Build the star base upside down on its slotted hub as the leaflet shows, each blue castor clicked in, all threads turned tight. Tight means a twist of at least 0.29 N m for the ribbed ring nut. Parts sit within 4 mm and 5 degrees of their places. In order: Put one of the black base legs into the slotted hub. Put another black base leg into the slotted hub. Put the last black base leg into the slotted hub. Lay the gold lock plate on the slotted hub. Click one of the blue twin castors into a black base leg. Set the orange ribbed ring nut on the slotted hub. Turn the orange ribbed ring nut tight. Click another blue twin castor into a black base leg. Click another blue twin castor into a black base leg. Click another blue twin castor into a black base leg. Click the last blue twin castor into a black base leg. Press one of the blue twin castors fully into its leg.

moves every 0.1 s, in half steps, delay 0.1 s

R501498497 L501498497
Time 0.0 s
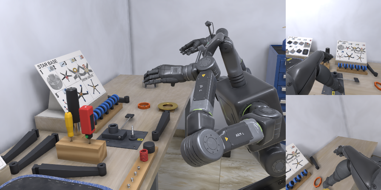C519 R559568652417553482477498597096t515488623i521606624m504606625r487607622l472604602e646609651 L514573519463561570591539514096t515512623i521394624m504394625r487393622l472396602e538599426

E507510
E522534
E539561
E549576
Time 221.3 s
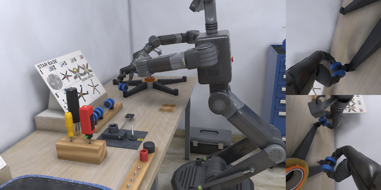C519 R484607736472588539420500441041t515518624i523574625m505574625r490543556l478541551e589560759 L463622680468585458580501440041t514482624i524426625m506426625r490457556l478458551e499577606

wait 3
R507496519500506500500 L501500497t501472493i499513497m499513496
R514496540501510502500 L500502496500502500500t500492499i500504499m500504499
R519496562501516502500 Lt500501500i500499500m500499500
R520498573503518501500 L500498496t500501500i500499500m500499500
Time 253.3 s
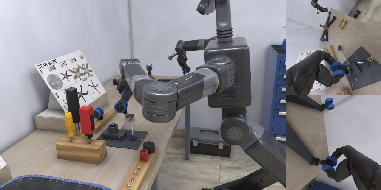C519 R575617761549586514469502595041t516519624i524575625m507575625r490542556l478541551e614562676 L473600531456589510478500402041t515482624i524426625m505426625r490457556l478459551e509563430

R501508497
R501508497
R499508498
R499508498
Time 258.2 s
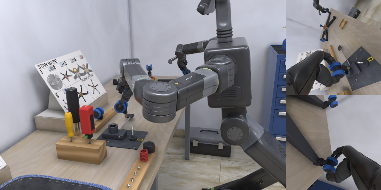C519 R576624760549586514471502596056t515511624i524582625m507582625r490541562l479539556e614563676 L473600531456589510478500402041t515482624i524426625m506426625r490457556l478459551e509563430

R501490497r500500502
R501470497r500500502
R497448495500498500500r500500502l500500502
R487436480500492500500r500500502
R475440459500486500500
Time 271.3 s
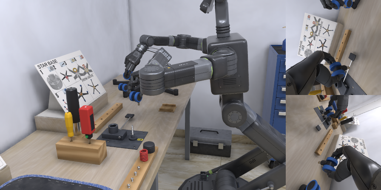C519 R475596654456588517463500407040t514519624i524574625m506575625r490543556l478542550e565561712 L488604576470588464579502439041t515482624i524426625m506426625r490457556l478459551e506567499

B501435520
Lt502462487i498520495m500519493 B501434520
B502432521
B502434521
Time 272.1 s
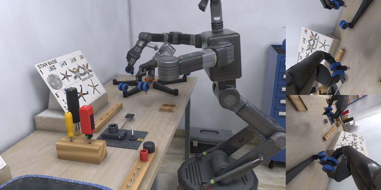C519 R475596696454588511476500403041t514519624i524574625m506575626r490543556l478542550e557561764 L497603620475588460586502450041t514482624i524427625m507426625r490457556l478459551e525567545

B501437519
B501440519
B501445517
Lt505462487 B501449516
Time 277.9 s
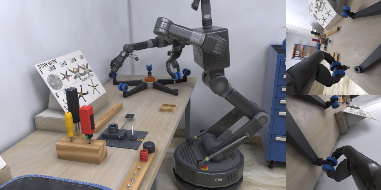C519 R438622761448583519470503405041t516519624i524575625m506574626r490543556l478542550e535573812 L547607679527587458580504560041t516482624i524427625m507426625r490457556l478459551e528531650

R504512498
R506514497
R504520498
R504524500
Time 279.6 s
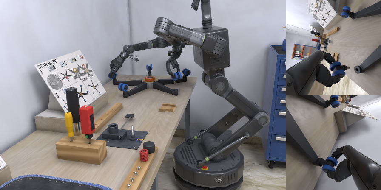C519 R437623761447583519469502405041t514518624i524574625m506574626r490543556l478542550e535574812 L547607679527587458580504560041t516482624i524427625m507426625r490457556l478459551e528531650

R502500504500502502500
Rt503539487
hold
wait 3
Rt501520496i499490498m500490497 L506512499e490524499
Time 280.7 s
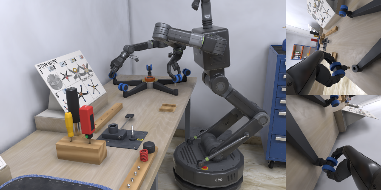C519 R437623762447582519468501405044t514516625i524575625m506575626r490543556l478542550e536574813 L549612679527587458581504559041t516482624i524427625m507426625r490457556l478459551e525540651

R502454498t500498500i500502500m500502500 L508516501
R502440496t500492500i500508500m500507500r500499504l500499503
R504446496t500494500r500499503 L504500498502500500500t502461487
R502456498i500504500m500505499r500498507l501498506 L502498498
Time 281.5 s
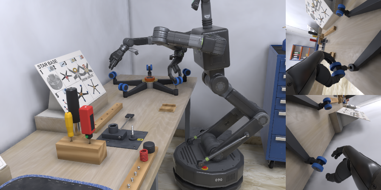C519 R437610762447582519468502405059t515510625i524583625m506584625r490541562l478540556e536569814 L550616680526587458581504558041t515482624i524427625m507426625r490457556l478459551e524544652

Rr500500502
Rr500500502l500500502
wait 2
L502500498498500500500
L500502498494498499500
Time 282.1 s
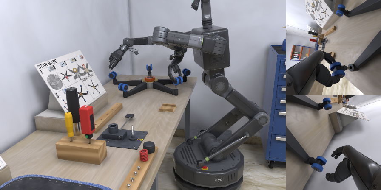C519 R437610762447582519468502405058t515510625i524583625m506584625r490541566l479539560e536569814 L550615680526587458581504558041t515482624i524427625m507426625r490457556l478459551e524544652

L498506498
L500508500498498498500
L502510498
L502510498
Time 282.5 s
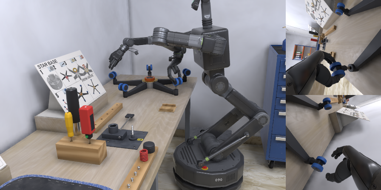C519 R437610762447582519468502405058t515510625i524583625m506584625r490541566l479539560e536569814 L549617680527585456580505559041t515482624i524427625m507426625r490457556l478459551e524545653

L502510498
L502510500e498516504
L502510498t504461486e498518502
L502510498
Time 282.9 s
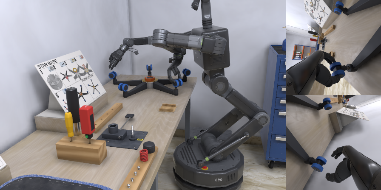C519 R437610762447582519468502405058t515510625i524583625m506584625r490541566l479539560e536569814 L549620680527585456580505559041t515482624i524427625m507426625r490457556l478459551e524547654

L502510498
L502510498
L502510498e498516498
L502510500
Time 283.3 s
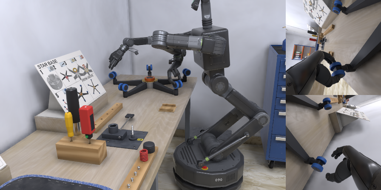C519 R437610762447582519468502405058t515510625i524583625m506584625r490541566l479539560e536569814 L549622679527586456580505559041t515482624i524427625m507426625r490457556l478459551e523549654

L502510498
L502514498t505462487
L502518498
L502520498
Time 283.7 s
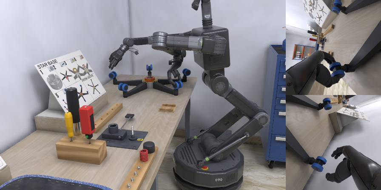C519 R437610762446582519468502405058t515510625i524583625m506584625r490541566l479539560e536569814 L549623679527585456580505559041t513482624i524427625m507426625r490457556l478459551e523551654

L502496498
L504496498
Lt504461487
hold
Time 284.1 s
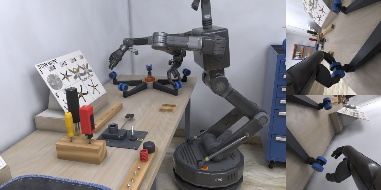C519 R437610762447582519468502405058t515510625i524583625m506584625r490541566l479539560e536569813 L549623679527585456580505559041t514483624i524427625m507427625r490457556l478459551e523551654

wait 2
L504498498
L502496498
L500494496500502500500
L497494494500504500500
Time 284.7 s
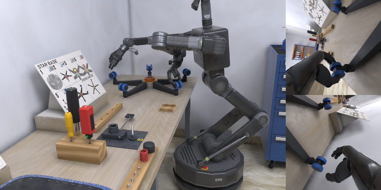C519 R437610762447582519468502405058t515510625i524583625m506584625r490541566l479539560e536569814 L549623679527586456580505559041t514482624i524427625m507427625r490457556l478459551e523551654

L497498494
L500502496500502500500
hold
hold
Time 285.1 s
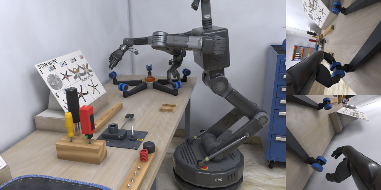C519 R437610762447582519468502405058t515510625i524583625m506584625r490541566l479539560e536569814 L548623679526585455582505558041t514482624i524427625m507427625r490457556l478459551e523551653

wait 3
L502500498t501479496i499509498m499509497
Lt501500500i500501500m500501500
Lt500501500i500499500m500499500
Lt500501500i500498500m500499500
Lt500501500i500498500m500498500
Lt500502500i500497500m500497500
Lt501508499i500492500m500492500r500501504l500500502
Lt501506500r500501503l500501503
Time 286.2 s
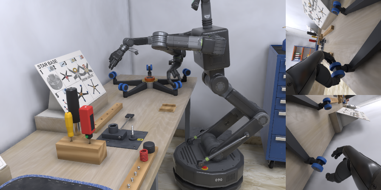C519 R437610762447582519468502405058t515510625i524583625m506584625r490541566l479539560e536569814 L548623679526585455582505558048t514486624i524423625m507423625r490457556l478459551e523551653

Lt501503500r500502507l501502506
Lr500501504l500501504
Lt500498500
Lm499500500r500500502l500500502
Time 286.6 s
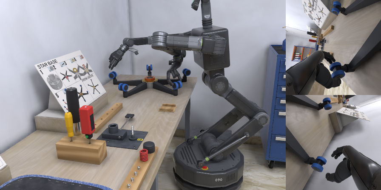C519 R437610762447582519468502405058t515510625i524583625m506584625r490541566l479539560e536569814 L548623679526585455582505558059t515491624i524417625m507417625r490459562l478460556e523551653

L502484500
L502462498r500500502e506466497
L506438497r500500502l500500502e512438497
L510420495e517424492
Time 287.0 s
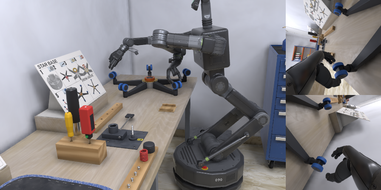C519 R437610762447582519468502405058t515510625i524583625m506584625r490541566l479539560e536569814 L548618679526586455582505558058t515490624i524417625m506416625r490459564l478460558e523548652

L521414490e523420487
L532422482r500501501e529414489
L538434480l501500500e538408496
L534446480e540418496
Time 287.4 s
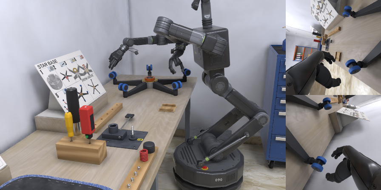C519 R437610762447582519468502405058t515510625i524583625m506584625r490541566l479539560e536569814 L553601676526586456582505557058t515490624i524417625m506416625r490460566l478460559e528530650

L527458485e536436496
L521468488e530452497
L513480493e518474498
Le508488499
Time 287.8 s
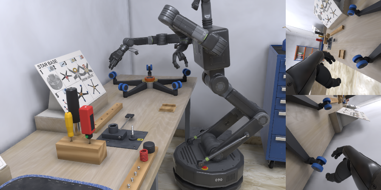C519 R437610762447582519468502405058t515510625i524583625m506584625r490541566l479539560e536569813 L558594673526586455582505557058t515490624i524417625m506416625r490460566l479460559e536516649

hold
hold
hold
L484502500500508500500t500497500i499502500m500501500e504494498
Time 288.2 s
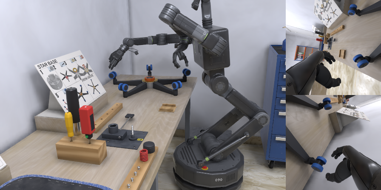C519 R437610762447582519468502405058t515510625i524583625m506584625r490541566l479539560e536569813 L558593673526585455582505558058t515490624i524417625m506416625r490460566l479460559e537514649

L462504500500516500500t500492500i499504500m500503500r500499498l500500499e503498490
L442506502502524500500t500497500i500502500m500501500r500499500l500501500
L428508502502530500500t500501500i500500501m500501500
L418510503502534500500i500499500r500500501
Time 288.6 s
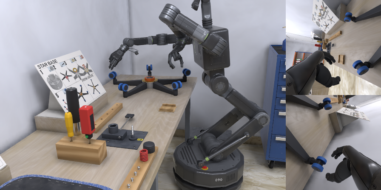C519 R437610762447582519468502405058t515510625i524583625m506584625r490541566l479539560e536569814 L548594674521586453588504546051t515485624i524420625m506418625r490459565l479461559e537514646

L412512504500536500500i500499500
L412512504502536500500
L408510502502538502500
L408510502502538502500e500514460
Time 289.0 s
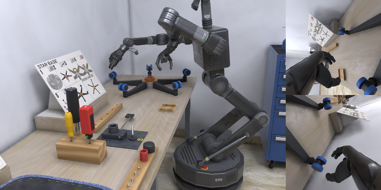C519 R437610762447582519468502405058t515510625i524583625m506584625r490541566l479539560e536569814 L529597675510586449597502523055t515488624i524418625m506418625r490459566l479461559e534519638

L408512502502538502500e502512464
L410512504502538500500e502512464
L410512502502540500500
L410510502502538500500
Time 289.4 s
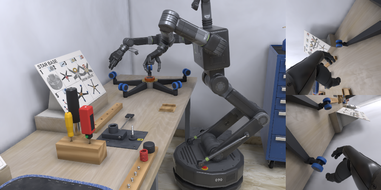C519 R437610762447582519468502405058t515510625i524583625m506584625r490541566l479539560e536569814 L509600677497586449600501496055t515488624i524418625m506418625r490459566l479461559e534522630

L410510502502538500500
L408510502502538502500e501520472
L408512502502538502500
L410510502502538500500
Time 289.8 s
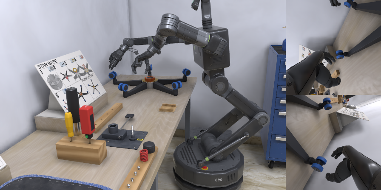C519 R437610762447582519468502405058t515510625i524583625m506584625r490541566l479539560e536569814 L488603678484586452595501469055t515488624i524418625m506418625r490459566l479461559e534526623

L416510501500536500500
L424512500500532500500e495522489
L434516501502528500500e493524493
L448520502502522502500e492524497
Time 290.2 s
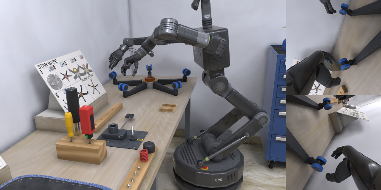C519 R437610762447582519468502405058t515510625i524583625m506584625r490541566l479539560e536569814 L470605679474586456585499447055t515488624i524418625m506418625r490459566l479461559e533531620

L462528502502516502500
L480524502502510502500
L496524498
L502512498
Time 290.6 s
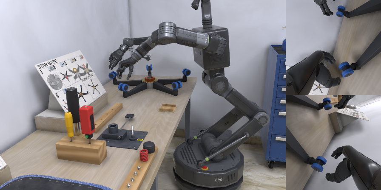C519 R437610762447582519468502405058t515510625i524583625m506584625r490541566l479539560e536568814 L463611680469586460579500439055t515488624i524418625m506418625r490459566l479461559e531536620

hold
hold
hold
hold
L500516498
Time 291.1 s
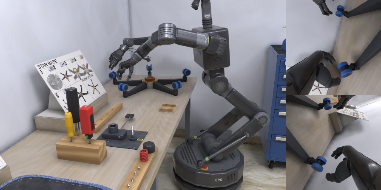C519 R437610762447582519468502405058t515510625i524583625m506584625r490541566l479539560e536568814 L463612680469586460579500439055t515488624i524418625m506418625r490459566l479461559e531537620

L500534498500500498500
L502542498
L502536498
L502528498
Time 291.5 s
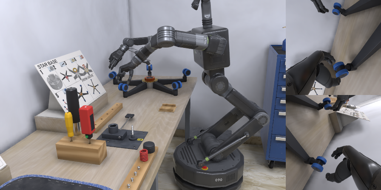C519 R437610762447582519468502405058t515510625i524583625m506584625r490541566l479539560e536568814 L463619680470587460579499439055t515488624i524418625m506418625r490459566l479461559e530541620

L502518498e495510507
hold
L502500500
hold
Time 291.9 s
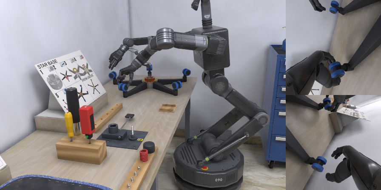C519 R437610762447582519468502405058t515510625i524583625m506584625r490541566l479539560e536569814 L463623680470587460579499439055t515488624i524418625m506418625r490459566l479461559e529544621

hold
Lt500497500i500503500m500503500
Lt500495500i500505500m500505500
Lt500495500i500505500
Lt500496500i500505500m500505500
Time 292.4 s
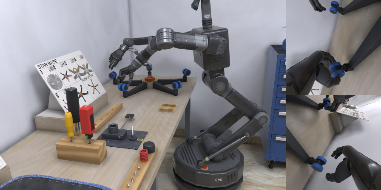C519 R437610762447582519468502405058t515510625i524583625m506584625r490541566l479539560e536569814 L463623680470587460579499439048t515485624i524422625m506422625r490459566l479461559e529544621

Lt500496500i500505500m500505500
Lt500501500i500500501m501500500
Lt501486498i499506499m500505498r500500499l500499499
Lt502472493i499513497m500512496r500500497l501500498
Lt503462488i498519495m499518494l501500497
Lr500500497l501500497
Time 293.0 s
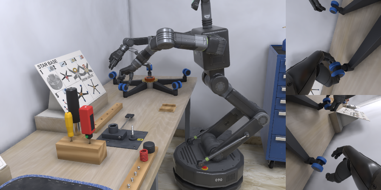C519 R437610762447582519468502405058t515510625i524583625m506584625r490541566l479539560e536569814 L463623680470587460579499439042t515481624i524425625m506425625r490459564l479461558e529544621

Lt504462487i498520495m499519494r500500497
Ll500500498
Lr499500497l500500498
hold
L502494498r500500497l500499498
hold
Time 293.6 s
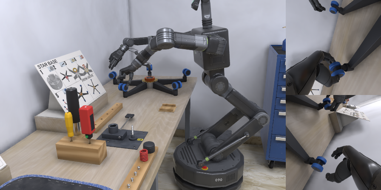C519 R437610762447582519468502405058t515510625i524583625m506584625r490541566l479539560e536569814 L463623680470587460579499439041t515481624i523425625m506425625r490460560l479461554e529544621

L500492500
Lr500499498l500499498
L500496500
L500500498502502500500
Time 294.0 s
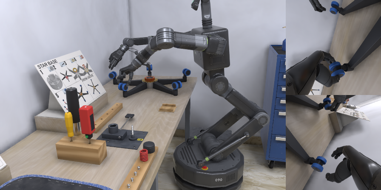C519 R437610762447582519468502405058t515510625i524583625m506584625r490541566l479539560e536569814 L463623680470587460579499439041t515481624i524425625m506425625r490459557l479459552e529543621

L500500498r499499499l500499499
hold
hold
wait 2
R510476499 Lt501480496i499510498m500510498r500499500
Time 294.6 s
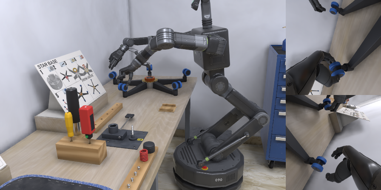C519 R437610762447582519468502405058t515510625i524583625m506584625r490541566l479539560e536569814 L462623680470587461578499438041t515481624i524425625m506425625r490458556l478458551e529544621

R520452498 Lt501500500i500501500m500501500r501500500
R528428499 Lt500501500i500499500m500499500r500501500
R532420498 L502492498t500501500i500498500m500498500r500501500
R532416498 L502474500t500501500i500498500m500498500r499500500
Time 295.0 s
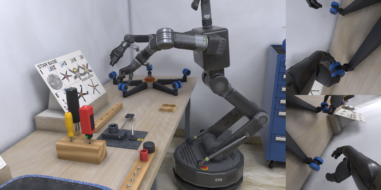C519 R440602762447582519468502405058t515510625i524583625m506584625r490541566l479539560e538566816 L462623680470587461578500438044t516483624i524424625m506424625r490458556l478458551e529544621

R530424499 L504450500t500502500i500497500m500498500
R526434499 L508426499t500509500i500492500m500492500r500501502l501502502e513452494
R520446500e504474504 L516416496t500507500i500494500m500494500r500501506l501502505
R516458498 L529418493t500504500i500497500r500501505l500501504
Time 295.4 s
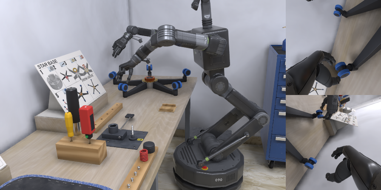C519 R446586762446582519468501405058t515510625i524583625m506584625r490541566l479539560e540560818 L463614680469587461578500438051t515486624i524420625m506420625r490459556l478459551e531538620

R514470496 L541426489l500501503
R508486497 L541442489r500499504l500501504
L533450492t500499500l501501504
L526462495
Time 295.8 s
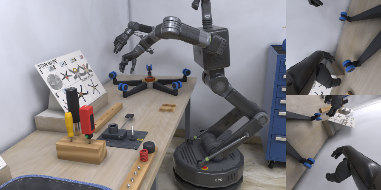C519 R449580762447582519468501405058t515510625i524583625m506584625r490541566l479539560e541557819 L470599679469587461578500438059t515491624i524417625m506416625r490460562l478461556e536528615

L520474496r500500502
L511486495l500500501
R504496498 L506494497r500501501
hold
